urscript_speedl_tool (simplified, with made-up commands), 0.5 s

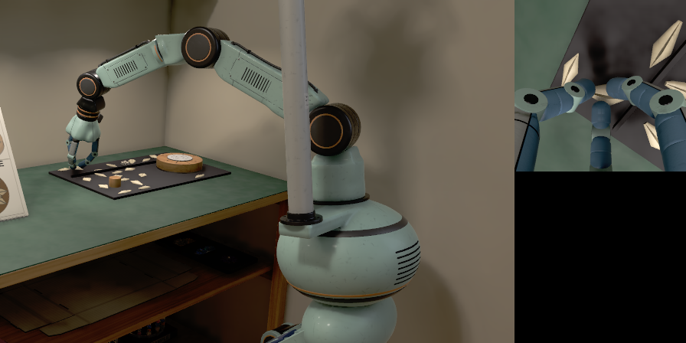R -482 477 1747, -24 95 20, 72 31 -61, 13, tips 0 -14 147, 13 7 148, -13 9 148. Base. Camera 518, 2 25 97, 100 -9 0

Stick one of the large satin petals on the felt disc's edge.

speedl(in_tool([0.072, 0.092, -0.053, 0.00, 0.04, 0.12]), a=5)
rq_move(255)
set_thumb([0.000, 0.000, 0.000])
set_index([-0.002, -0.002, -0.003])
set_middle([0.001, -0.002, -0.002])
set_base([0.000, 0.000, 0.000])
